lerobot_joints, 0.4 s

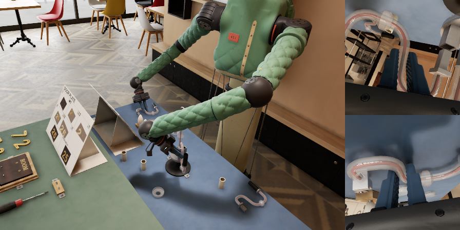R joints -44 39 21 108 87 -67 92, 333 -532 19, 23 60 -76, -94 35 0, 12. L joints 81 6 -119 74 -80 108 26, 700 9 170, -41 66 -63, -74 -65 -19, 12. Torso joints 899. Base. Camera 1525 494 1028, -69 -46 -55, -58 81 5
{"right_j1.pos": -43.8, "right_j2.pos": 39.1, "right_j3.pos": 21.2, "right_j4.pos": 108.4, "right_j5.pos": 86.7, "right_j6.pos": -66.6, "right_j7.pos": 91.6, "right_grip.pos": 11, "left_j1.pos": 81.3, "left_j2.pos": 5.9, "left_j3.pos": -119.5, "left_j4.pos": 74.0, "left_j5.pos": -80.5, "left_j6.pos": 108.0, "left_j7.pos": 25.7, "left_grip.pos": 11, "t1.pos": 898.6, "forward.pos": 0.0, "left.pos": 0.0, "turn_left.pos": 0.0}

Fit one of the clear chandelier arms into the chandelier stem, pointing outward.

{"right_j1.pos": -43.8, "right_j2.pos": 39.1, "right_j3.pos": 21.2, "right_j4.pos": 108.4, "right_j5.pos": 86.8, "right_j6.pos": -66.6, "right_j7.pos": 91.6, "right_grip.pos": 0, "left_j1.pos": 80.3, "left_j2.pos": 5.4, "left_j3.pos": -119.9, "left_j4.pos": 72.7, "left_j5.pos": -81.1, "left_j6.pos": 107.5, "left_j7.pos": 25.2, "left_grip.pos": 0, "t1.pos": 898.7, "forward.pos": 0.0, "left.pos": -0.1, "turn_left.pos": 0.0}
